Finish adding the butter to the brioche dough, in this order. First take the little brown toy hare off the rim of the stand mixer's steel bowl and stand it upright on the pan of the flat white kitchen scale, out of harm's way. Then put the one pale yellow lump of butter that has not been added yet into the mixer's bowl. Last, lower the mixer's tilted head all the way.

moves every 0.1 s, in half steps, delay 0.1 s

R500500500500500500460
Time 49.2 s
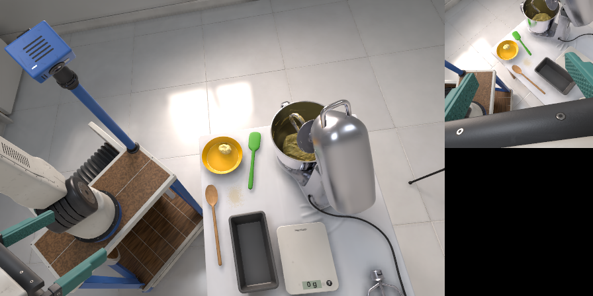C564 R428610270542565563586493449110

R509502505
R524508512501502498500
R543514522501504496500
R560518534501506496500
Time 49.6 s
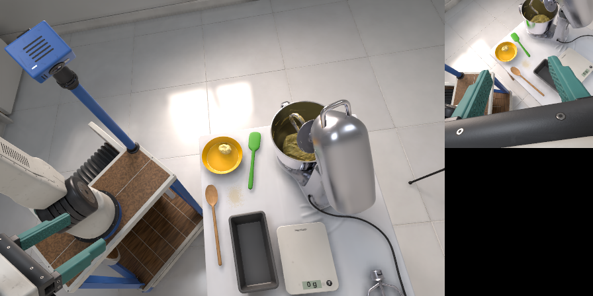C564 R434612273544564563585493448070

R575522541502508494500
R584524546502510492500
R588528547502512492500
R589528550502512492500
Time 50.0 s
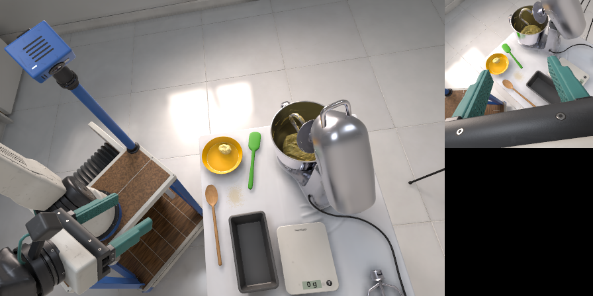C564 R452618282551561560581490442070

R587526549504510493500
R587528551505512491500
R587528551503512490500
R586526553503512490500
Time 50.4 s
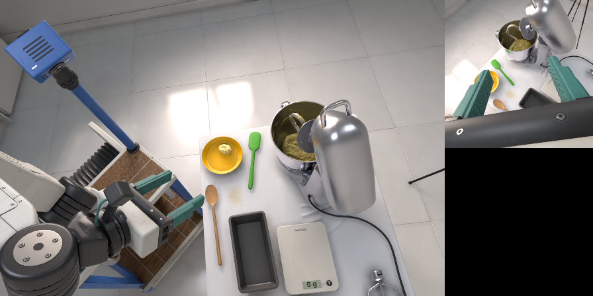C564 R471624294559557558575487436070

R586528553503514490500
R584526554503514490500
R584526554503514490500
R584526554504514489500
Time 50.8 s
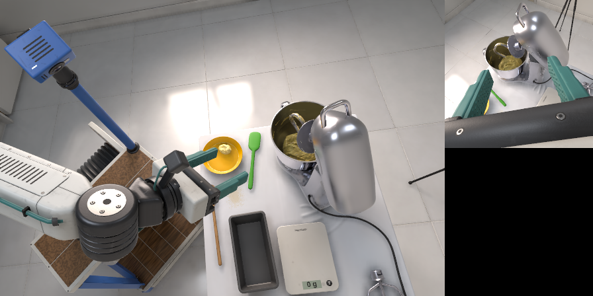C564 R490630306568552552568484428070

R583524556506514489500
R583526556506516489500
R582524558504516489500
R582522558504516489500
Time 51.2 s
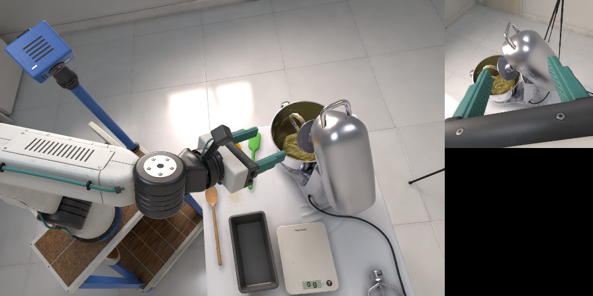C564 R509636319577544546558481421070

R582520558506518489500
R582520560506520489500
R579520561506520489500
R579518561504522489500
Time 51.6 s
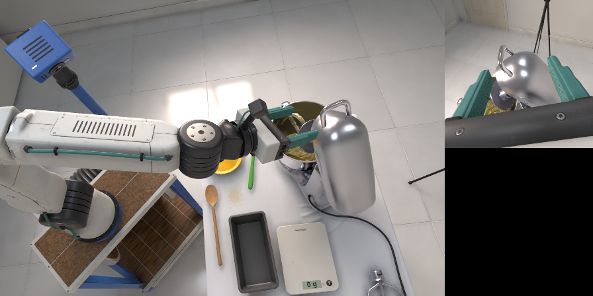C564 R527640332586537536545481413070

R579516563503524490500
R578514565504524493500
R576512564504524495500
R575512566503526497500
